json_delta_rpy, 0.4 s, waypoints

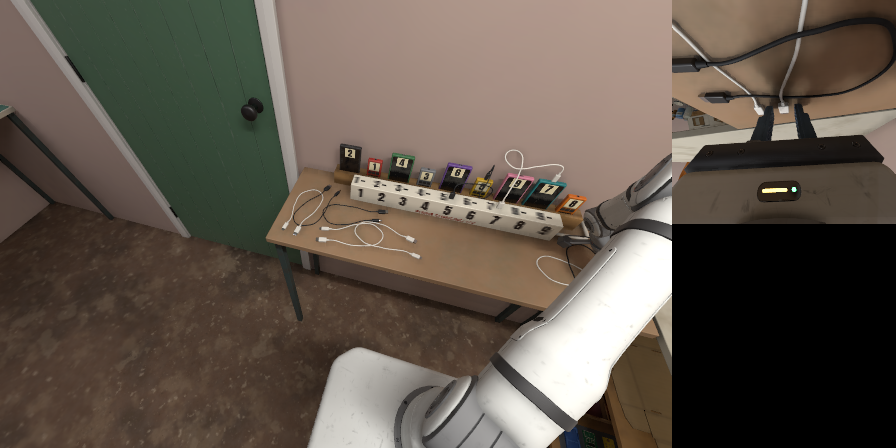R 559 -431 20, -8 -57 -82, 99 -14 0, 29. Base. Camera -4 173 705, 59 19 -78, 30 -95 0

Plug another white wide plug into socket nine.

{"arm": {"position": {"x": -0.1, "y": -0.5, "z": -4.1}, "rotation": {"roll": -0.1, "pitch": 0.0, "yaw": 0.1}, "grip": 0.00}, "base": {"forward": -0.1, "left": 0.0, "turn_left": 0.0}}
